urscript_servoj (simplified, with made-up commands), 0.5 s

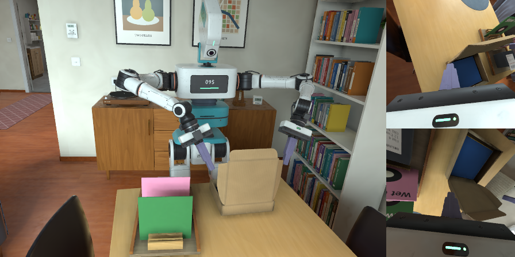R joints 103 37 -114 93 -83 41 45, 589 -90 212, 36 41 -84, -23 91 35, 0. L joints 101 57 -110 93 -76 46 23, 585 235 213, 38 -40 -83, -20 -92 35, 0. Torso joints 371. Base. Camera 1519 -357 730, -92 19 -35, 19 98 3
right: servoj([1.8014, 0.6482, -1.9839, 1.6261, -1.4519, 0.7139, 0.7888])
right: rq_move(255)
left: servoj([1.7557, 0.9927, -1.9117, 1.6262, -1.3256, 0.8113, 0.4059])
left: rq_move(255)
set_torso([0.371])
set_base([0.000, 0.000, 0.0000])

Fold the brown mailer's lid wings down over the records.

right: servoj([1.8070, 0.5651, -2.0041, 1.5411, -1.4122, 0.6991, 0.7936])
left: servoj([1.7297, 0.9033, -1.8879, 1.5257, -1.2891, 0.8198, 0.3691])
